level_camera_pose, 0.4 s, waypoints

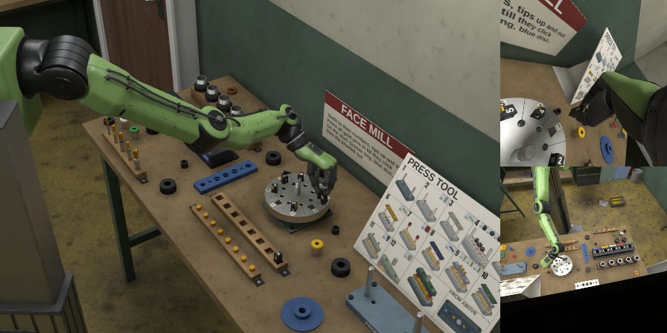R 189 1123 1312, 6 95 -29, 92 -17 -36, 4, tips 15 32 124, 16 58 125, 6 45 63, -11 44 56. Base. Camera 2063, 0 62 78, 100 1 0
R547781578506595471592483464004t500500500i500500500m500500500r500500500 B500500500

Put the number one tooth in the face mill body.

R529781584483597480561494421000t501514495i502486495
